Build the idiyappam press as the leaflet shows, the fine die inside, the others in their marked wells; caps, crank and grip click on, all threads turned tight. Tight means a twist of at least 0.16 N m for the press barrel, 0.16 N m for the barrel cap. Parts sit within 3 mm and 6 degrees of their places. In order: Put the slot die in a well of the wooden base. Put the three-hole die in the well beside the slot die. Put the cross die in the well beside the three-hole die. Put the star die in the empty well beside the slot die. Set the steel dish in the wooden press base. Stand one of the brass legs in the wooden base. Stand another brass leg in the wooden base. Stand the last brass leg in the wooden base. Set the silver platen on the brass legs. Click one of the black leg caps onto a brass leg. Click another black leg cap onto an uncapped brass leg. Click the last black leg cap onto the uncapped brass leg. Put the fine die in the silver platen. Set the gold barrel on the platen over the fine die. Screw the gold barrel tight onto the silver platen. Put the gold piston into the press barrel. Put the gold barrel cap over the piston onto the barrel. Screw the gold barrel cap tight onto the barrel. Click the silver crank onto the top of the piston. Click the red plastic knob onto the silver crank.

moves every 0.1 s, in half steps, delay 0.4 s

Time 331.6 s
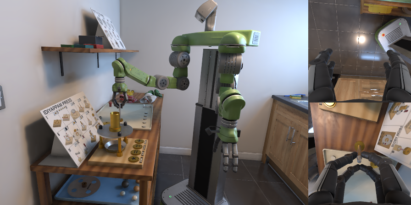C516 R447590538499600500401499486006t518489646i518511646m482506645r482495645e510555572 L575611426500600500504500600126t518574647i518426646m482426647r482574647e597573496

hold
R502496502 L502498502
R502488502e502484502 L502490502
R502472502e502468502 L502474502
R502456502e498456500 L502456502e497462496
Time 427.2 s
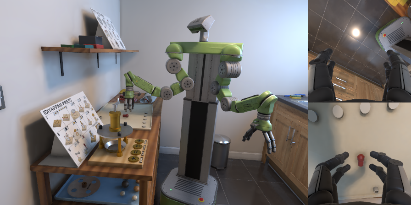C516 R453616608500600500487500401050t518467647i518533647m482533646r482467646e525582608 L643622481500600500454500589126t518574647i518426646m482426647r482574647e628585552

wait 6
R501516498500502500500
R500532494500504500500
R500544494500506500500e507526498
R501546498e511520500
R502544501e511520500 Le500500500
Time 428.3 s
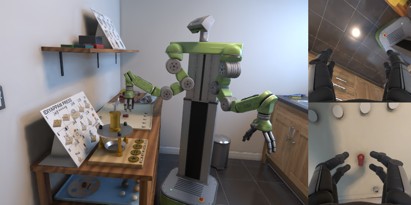C516 R453616608500600500487500401050t518467647i518533647m482533646r482467646e525582608 L643622481500600500454500589126t518574647i518426646m482426647r482574647e628585552

R502536501
R500520500
hold
hold
R501498503500502500500
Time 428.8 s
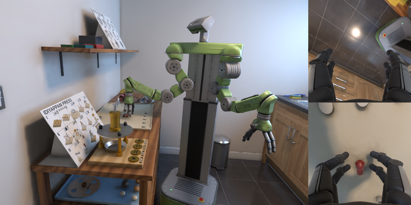C516 R453628607500600500484500401050t518467647i518533647m482533646r482467646e526588608 L643622481500600500454500589126t518574647i518426646m482426647r482574647e628585552

hold
Rt500503500i500497500m500497500r500503500
Rt500509500i500491500m500492500r500508500
Rt500512500i500488500m500488500r500512500
R502500501t500513500i500488500m500488500r500512500
Rt500503499i500495499m500496499r500504499
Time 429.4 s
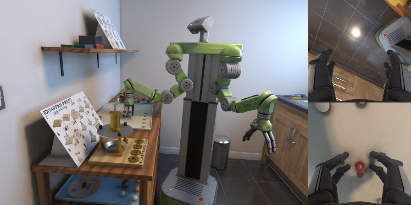C516 R453629607500600500483500401050t518467647i518533647m482533646r482467646e526589608 L643622481500600500454500589126t518574647i518426646m482426647r482574647e628585552

Rt500511496i500485495m500485495r500515495
Rt500502500i500497500m500496500r500503500
Rt500507498i500491497m500490497r500510497
Rt500511496i500484493m500479492r500521492
Rt500518492i500475487m500470486r500530486
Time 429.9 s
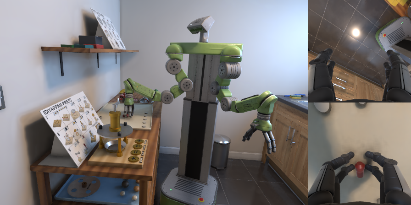C516 R453629607500600500483500401024t518480647i518521647m482521646r482479646e527590608 L643622481500600500454500589126t518574647i518426646m482426647r482574647e628585552

Rt500512494i500482491m500474488r500527488
Rt500490504i500513506m500499501r500501501
Rt500489504i500515506
Ri500514506r500502501
Rm500497500
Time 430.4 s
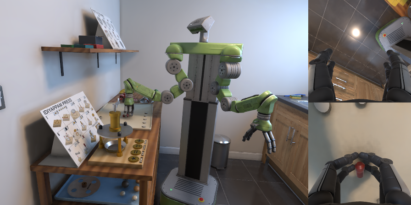C516 R453629607500600500483500401000t518493642i518504640m482518646r482481646e527590608 L643622481500600500454500589126t518574647i518426646m482426647r482574647e628585552

Rt500499501i500502501r500504500
hold
Rm500496499r500505499
R499502502m500495499
Rr500505498
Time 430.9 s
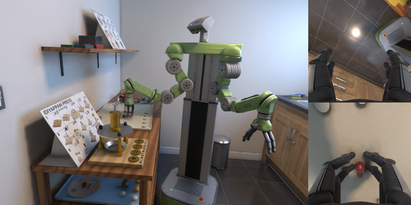C516 R453629607500600500483500401020t518482646i518518647m482520647r482480648e527589608 L644622481500600500454500589126t518574647i518426646m482426647r482574647e628585552

Rm500494499r500506498
hold
Rm500493498r500506498
R501490503e502484501
R501470503r500507498
R499454502m500492498
R500452500m500492497
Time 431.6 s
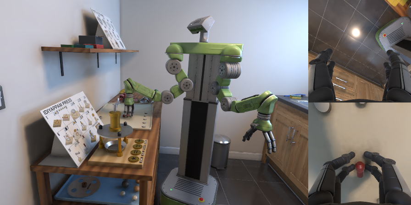C516 R453629607500600500483500401020t518482647i518518647m482520648r482481647e526590608 L644622481500600500454500589126t518574647i518426646m482426647r482574647e628585552

R502464501
R502482501m500491497r500508497
hold
R499498502m500491497r500509497
hold
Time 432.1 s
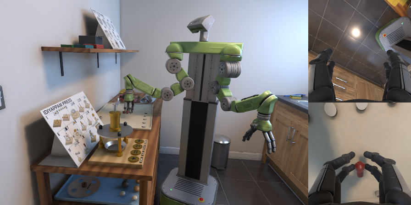C516 R453622607500600500483500401020t518482647i518518647m482519647r482481647e526583608 L643622481500600500454500589126t518574647i518426646m482426647r482574647e628584552

hold
R502500501m500490497r500510497
hold
R502492501m500490496e502492501 L502492501e500492500
R501478503r500511497e500478500 L502478501e500478500
R499464502m500489496r500511496e500464500 L501464503e500464500
R499452502e500456500 L501452503e500454500
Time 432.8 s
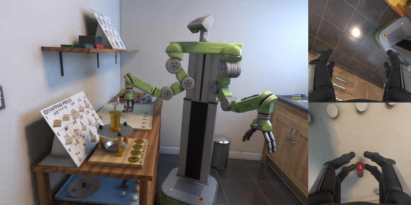C516 R453619607500600500483500401020t518482647i518518647m482519647r482481647e526582608 L643622481500600500454500589126t518574647i518426646m482426647r482574647e628584552

R502442501r500512496e500448500 L499442502e500446500
R502444501e500448500 L499444502e500448500
R501454503m500489496r500512496e500452500 L501454503e500454500
R499456502m500488496r500513496e500456500 L502456501e500456500
R499454502e500456500 L502454501e500454500
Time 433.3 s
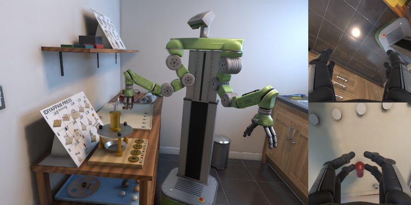C516 R453611607500600500483500401020t518482647i518518647m482519647r482481647e526575608 L644613481500600500454500589126t518574647i518426646m482426647r482574647e628578552

R502454501e500456500 L500454500e500454500
R502456501e502456501 L499456502e500456500
R501456503r500514496e502456501 L501458503e500458500
R501460503m500487496r500514495e500460500 L501460503e500460500
R501470503e503468499 L502470501e501468503
